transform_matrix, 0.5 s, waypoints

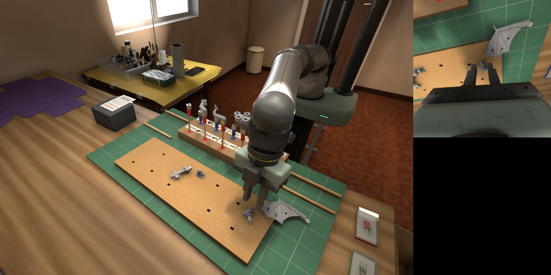R 800 55 64, 14 3 -99, 18 98 5, 25. Base. Camera 1122 138 491, -66 -44 -61, -56 83 0
matrix: -0.975 0.178 0.136 0.800 0.184 0.983 0.030 0.055 -0.128 0.054 -0.990 0.064; gripper: 0.025
base: 0.000 0.000 0.000

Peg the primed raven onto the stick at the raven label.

matrix: -0.974 0.177 0.141 0.802 0.184 0.982 0.042 0.056 -0.131 0.066 -0.989 0.041
